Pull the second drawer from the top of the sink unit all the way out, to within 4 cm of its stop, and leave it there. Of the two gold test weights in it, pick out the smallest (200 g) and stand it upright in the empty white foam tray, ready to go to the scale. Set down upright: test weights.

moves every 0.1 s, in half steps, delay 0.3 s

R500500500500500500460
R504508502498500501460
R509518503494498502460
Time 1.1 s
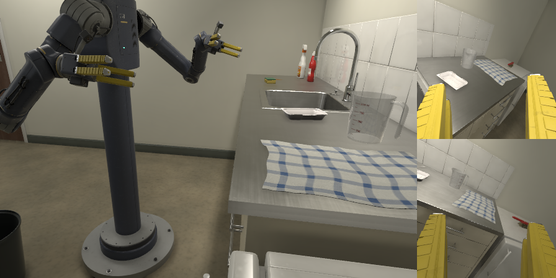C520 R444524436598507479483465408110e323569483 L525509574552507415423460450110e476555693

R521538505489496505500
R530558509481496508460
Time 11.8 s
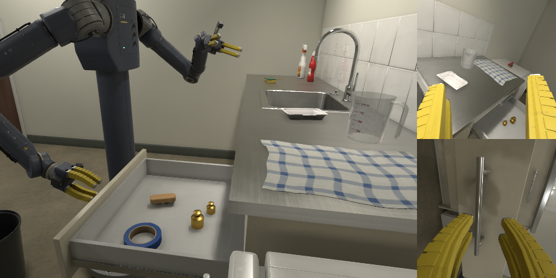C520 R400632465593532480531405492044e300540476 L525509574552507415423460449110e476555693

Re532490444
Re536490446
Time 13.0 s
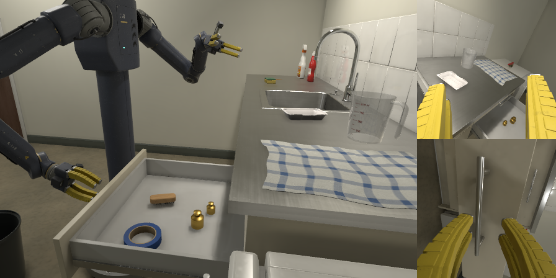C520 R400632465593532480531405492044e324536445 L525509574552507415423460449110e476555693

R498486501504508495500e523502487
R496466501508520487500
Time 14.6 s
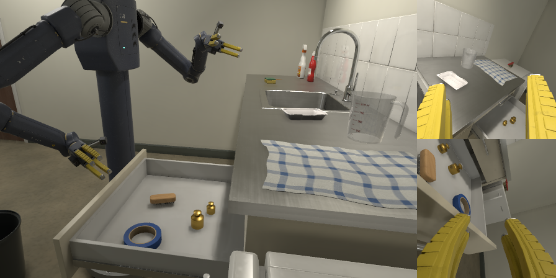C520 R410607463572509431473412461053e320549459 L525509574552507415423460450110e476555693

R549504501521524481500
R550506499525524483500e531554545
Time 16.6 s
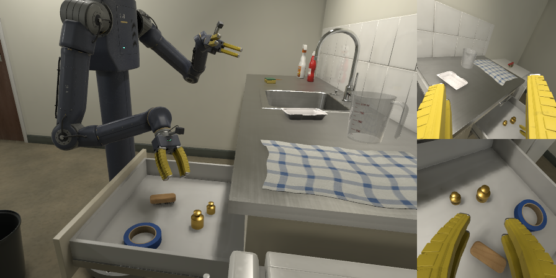C520 R478617464535575444423488437053e375592495 L525509574552507415423460449110e476555693

R565536482519494504500
R557536480508496502500
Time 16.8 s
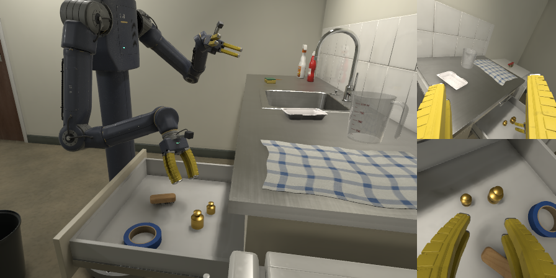C520 R485620463535582455427494432053e383591491 L525509574552507415423460449110e476555693

R545530484
R531522489
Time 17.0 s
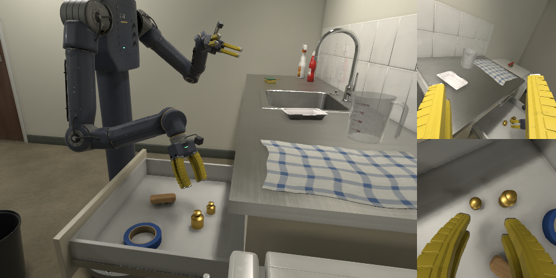C520 R493623461535587464429499429053e390590488 L525509574552507415423460449110e476555693

R517512493
R505506497
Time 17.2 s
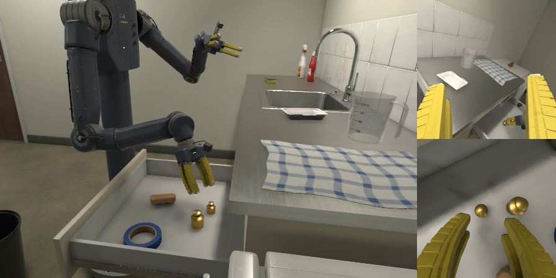C520 R499627459534588466430500429053e394589486 L525509574552507415423460449110e476555693

hold
hold
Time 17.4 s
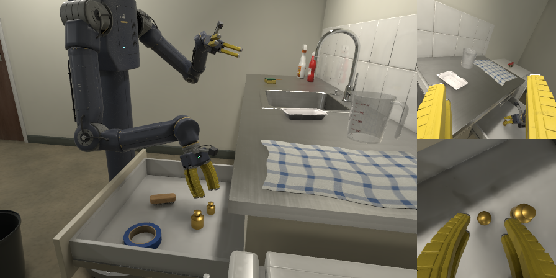C520 R502629458535588466430500429053e396588485 L525509574552507415423460449110e476555693

R500502500
R503510498
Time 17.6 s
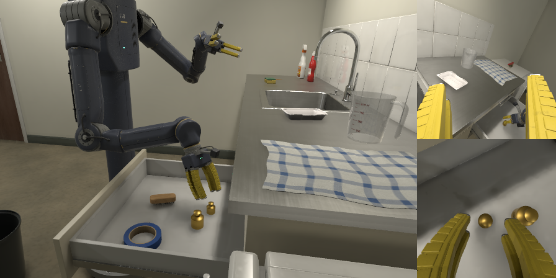C520 R502630458535587466430500429053e396588485 L525509574552507415423460450110e476555693

R507520493
R513534487
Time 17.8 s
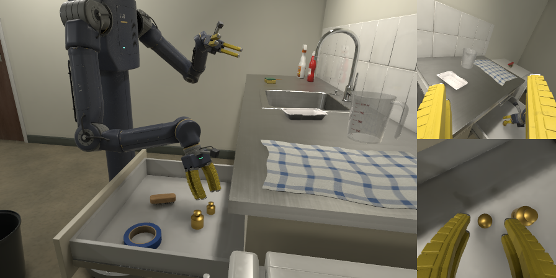C520 R502630458535587466430500428053e396588485 L525509574552507415423460450110e476555693

R515544483
R514544485
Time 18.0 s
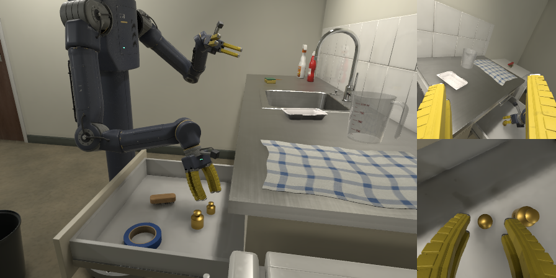C520 R503632457535587466430500428053e397588484 L525509574552507415423460450110e476555693

R511536488500500500460
R508524490500500500460
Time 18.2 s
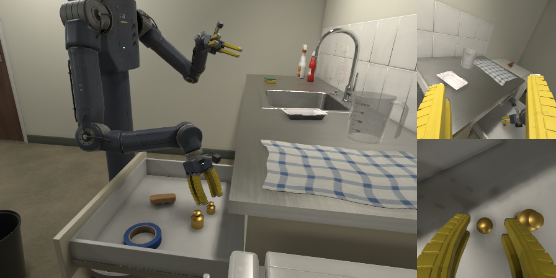C520 R505637455535587466430500429053e398587483 L525509574552507415423460449110e476555693

R507514493500500500460
R503506498500500500460e503502505
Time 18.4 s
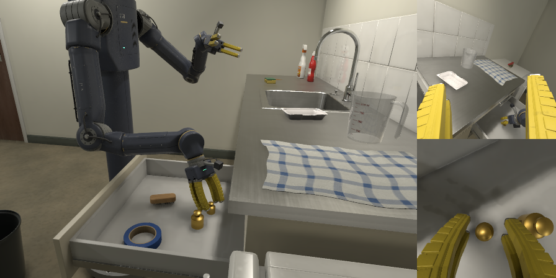C520 R506641454535587466430500429053e399587482 L525509574552507415423460449110e476555693

R500502500500500500462
hold
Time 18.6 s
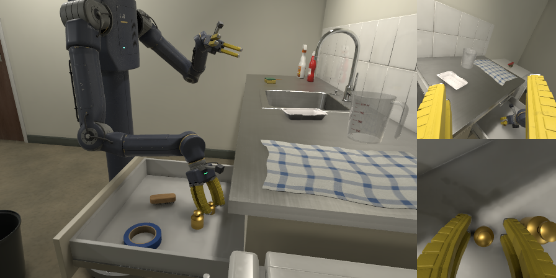C520 R507642453534588466430500429038e400586482 L525509574552507415423460449110e476555693

hold
hold
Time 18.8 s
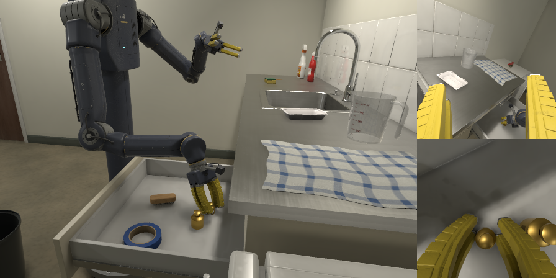C520 R507642453535588466430500429030e401587482 L525509574552507415423460450110e476555693

hold
hold
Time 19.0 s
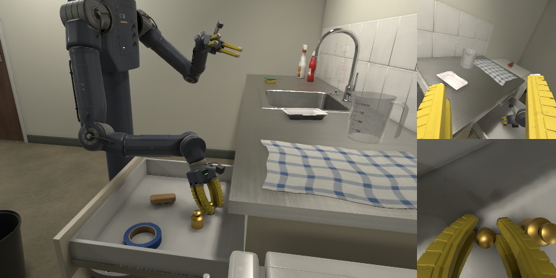C520 R507642453535588466430500429029e401587482 L525509574552507415423460450110e476555693

R500490500
R500472500
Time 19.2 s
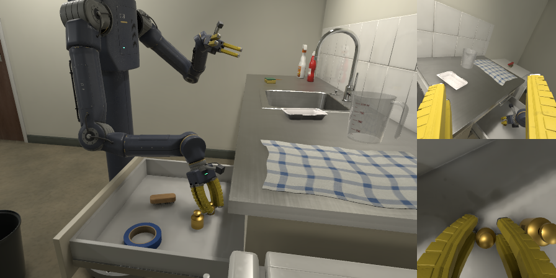C520 R507642453535588466430500429029e401587482 L525509574552507415423460450110e476555693

R500440500
R499418503499498498500
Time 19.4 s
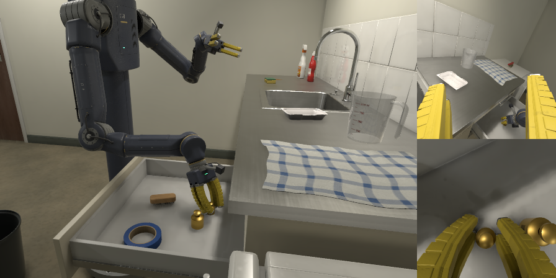C520 R507642453534588466430500429028e400587482 L525509574552507415423460450110e476555693

R502406506498488494500e489496488
R505404511495476489500e477492474
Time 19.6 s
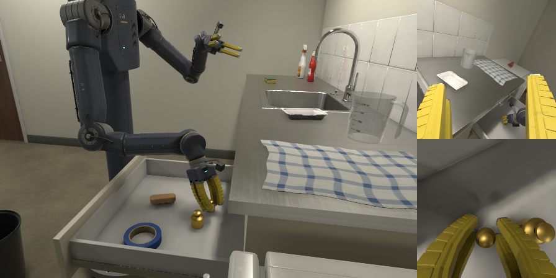C520 R507636453535587466430500429028e400587482 L525509574552507415423460450110e476555693

R507404517493468486500e470488463
R507406524491466484500e471484457
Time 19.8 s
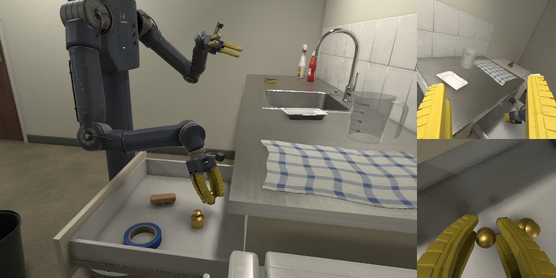C520 R507626454538586467433501426028e399586481 L525509574552507415423460450110e476555693

R506410530491464487500e477480455
R508410533490462490500e487476453
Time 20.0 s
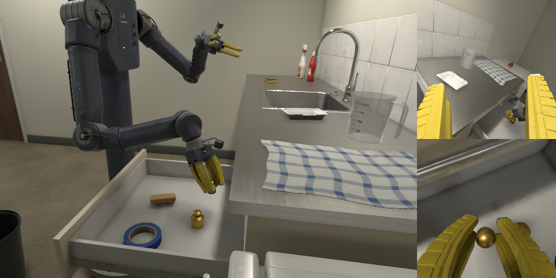C520 R507616456546583469442502419028e396585477 L525509574552507415423460450110e476555693

R509412538492462491500e497474453
R510412539493462493500e503472454
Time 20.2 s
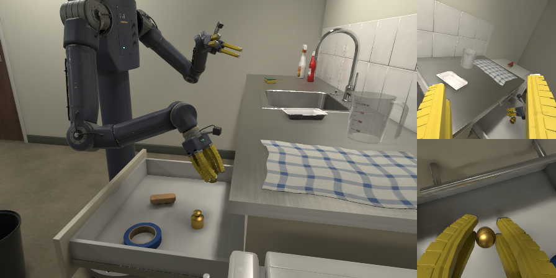C520 R508606459554580472452502412028e393583472 L525509574552507415423460450110e476555693

R511406544493462493500e513468452
R513402547494464492500e523466453
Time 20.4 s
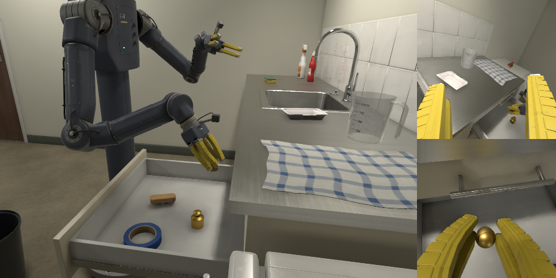C520 R509597463560577478465500406028e393581468 L525509574552507415423460450110e476555693

R519400550495464493500e538464457
R530404555497466495500e556464462
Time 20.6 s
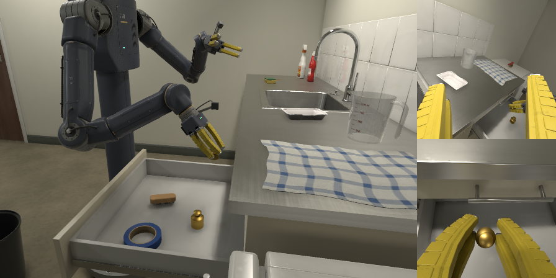C520 R510588467564575484478498402028e394577463 L525509574552507415423460450110e476555693

R546412556499470496500e575466475
R558422557503474498500e590468489
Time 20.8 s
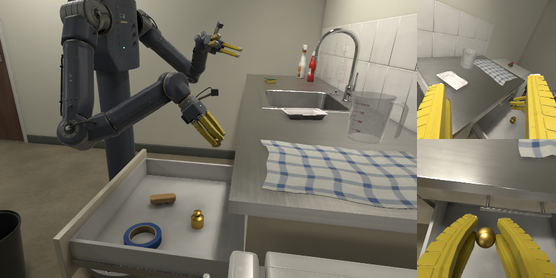C520 R511577473568573491491496401028e397574458 L525509574552507415423460450110e476555693

R574436556506480501500e603470505
R585450553507484503500e609470518
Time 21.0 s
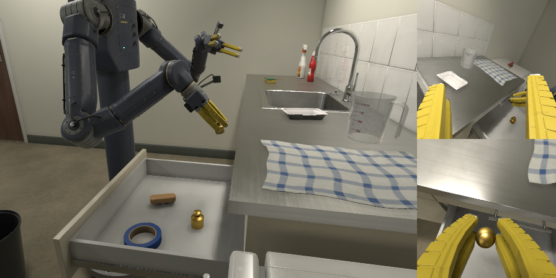C520 R516568479570572498501495400028e405570456 L525509574552507415423460449110e476555693

R594466552508486504500e608472530
R596478548507490507500e606472539
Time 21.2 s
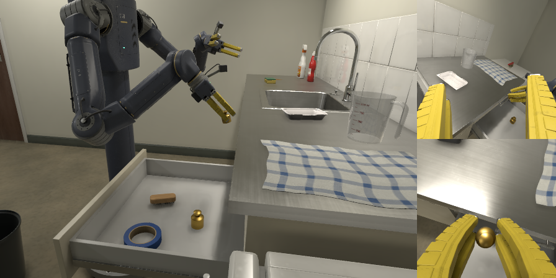C520 R523561484569572504509497400028e416567456 L525509574552507415423460449110e476555692

R599488546505494511500e607468546
R603494544502498513500e605464554
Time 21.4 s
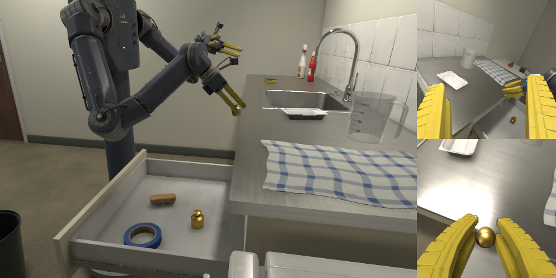C520 R533557490567573510514500401028e428564459 L525509574552507415423460449110e476555692

R601496542502500513500e603458558
R601496542501502512500e598454561
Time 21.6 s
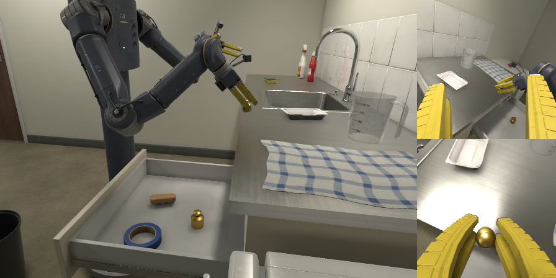C520 R544556495564576513517503401028e440560464 L525509574552507415423460449110e476555692

R601496542498506511500e594448567
R603494544496508512500e593440572
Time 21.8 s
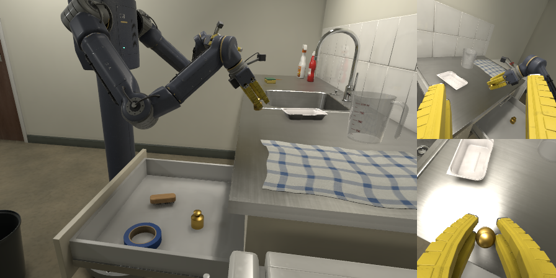C520 R555556500559579514517505402028e451556470 L525509574552507415423460449110e476555692

R601494542495512511500e588434575
R601496542494516509500
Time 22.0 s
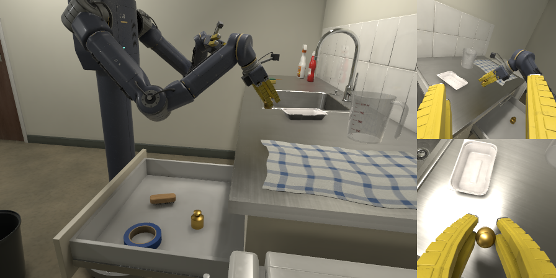C520 R566555504556582513516505401028e461550477 L525509574552507415423460449110e476555692

R600504540495518506500
R595510539493520505500
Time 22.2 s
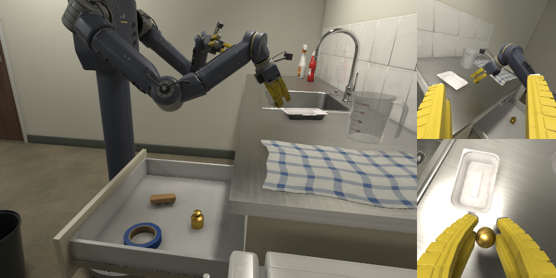C520 R577555509552585510512504401028e471543486 L525509574553507415423460449110e476555692

R576522530494516502500
R559534525
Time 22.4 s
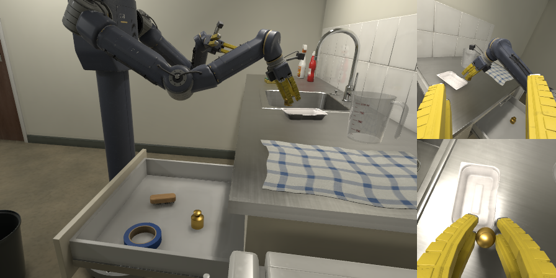C520 R588555513549587505506503400028e479534494 L525509574553507415423460449110e476555692

R536538514499502498500
R519530506
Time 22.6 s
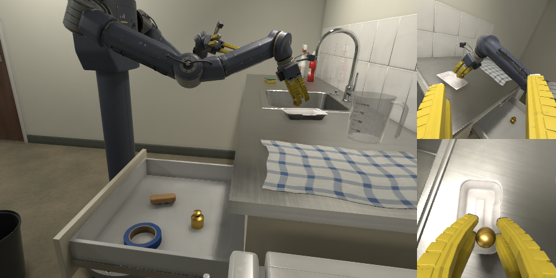C520 R597557517548588500499501400028e485525503 L525509574553507415423460449110e476555692

R508516502
hold
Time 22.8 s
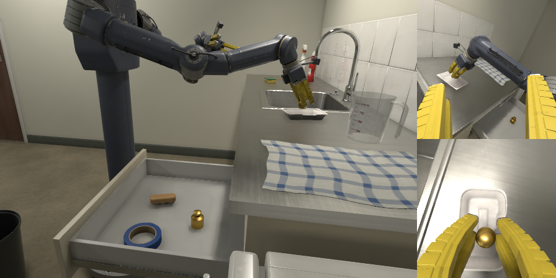C520 R601562519548588500499501400028e488520507 L525509574552507415423460449110e476555692

hold
hold
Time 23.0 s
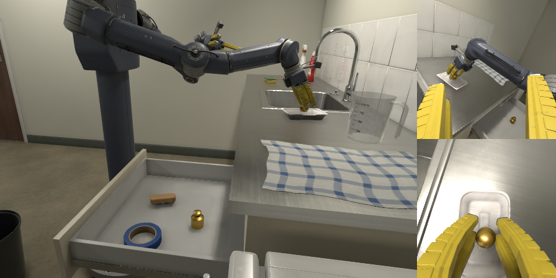C520 R602564519548587500498500400028e488520509 L525509574552507415423460449110e476555693

R500502500
R500504500
R500508500
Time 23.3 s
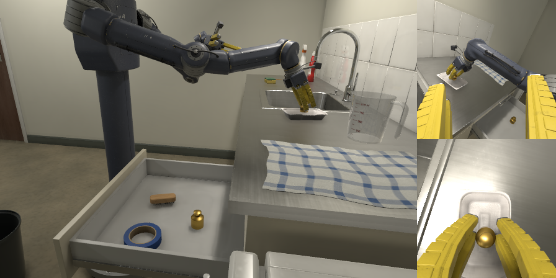C520 R602564519549587500498500400028e488520509 L525509574552507415423460450110e476555693

R500510500
R500512500
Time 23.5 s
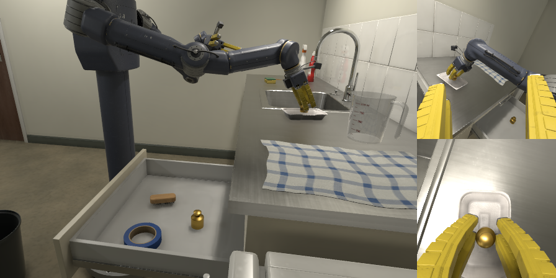C520 R602564519549587500498500400028e488520509 L525509574552507415423460450110e476555693

R502510499
R503510501
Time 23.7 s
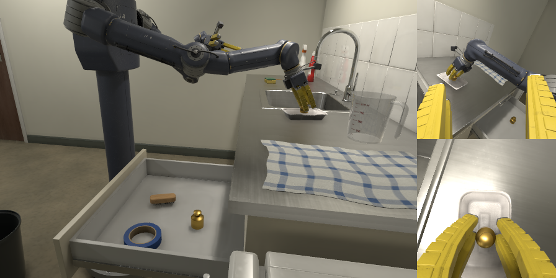C520 R602565519549587500499500400028e488520509 L525509574552507415423460450110e476555693

R501508502
R498510501
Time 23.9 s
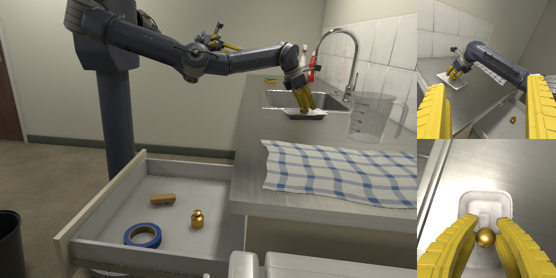C520 R602566519549587500498500400028e488520509 L525509574552507415423460450110e476555693

R499512498
R500512500
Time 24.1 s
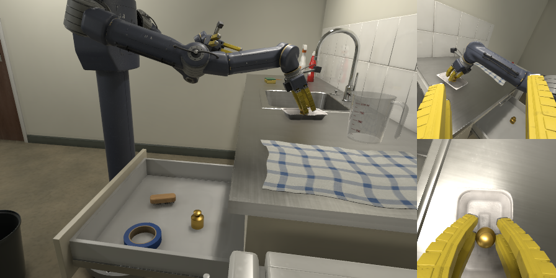C520 R603567519549587500498500400028e488520510 L525509574552507415423460450110e476555693

R500510500
R500498500
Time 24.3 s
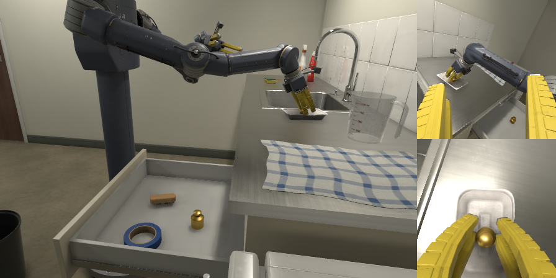C520 R602569519549587500498500400028e488521510 L525509574552507415423460450110e476555693

hold
hold
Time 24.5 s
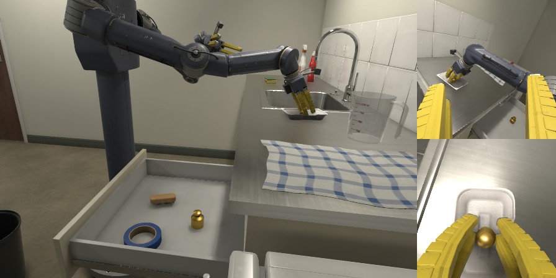C520 R603569519549587500498500400029e488521510 L525509574552507415423460450110e476555693

hold
hold
